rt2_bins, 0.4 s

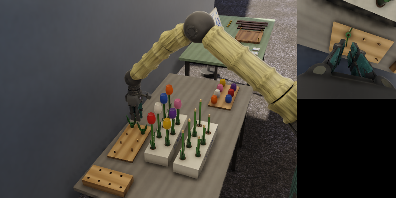R 698 -731 123, 0 0 -100, 38 93 0, 19. Base. Camera 619 574 1043, 1 -85 -53, -100 3 -5

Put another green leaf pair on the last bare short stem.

0 129 128 125 128 128 128 212 128 128 128
